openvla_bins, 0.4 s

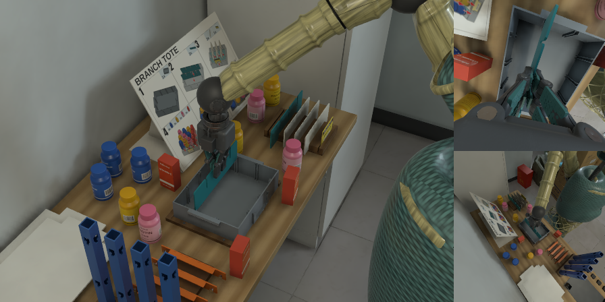R -25 41 1554, 1 73 68, 88 32 -35, 2. Base. Camera 1187, -1 -74 -67

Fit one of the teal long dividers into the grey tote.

128 154 152 128 128 128 0 128 128 128
